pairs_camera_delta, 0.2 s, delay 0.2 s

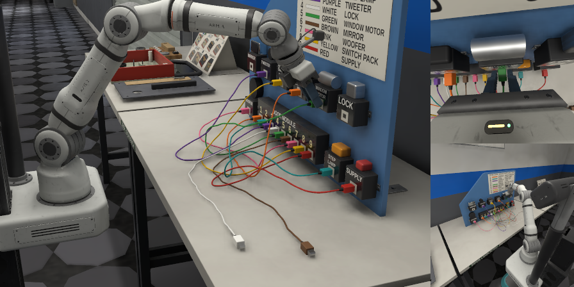R 254 -109 1400, 51 74 44, 31 32 -90, 22. Base. Camera 604, -1 -94 -34

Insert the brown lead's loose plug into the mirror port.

position x=-4 y=-6 z=-5 rotation rx=+0.0 ry=+1.1 rz=+0.4 grip=+8 | base forward=+0 left=+0 turn_left=+0.0
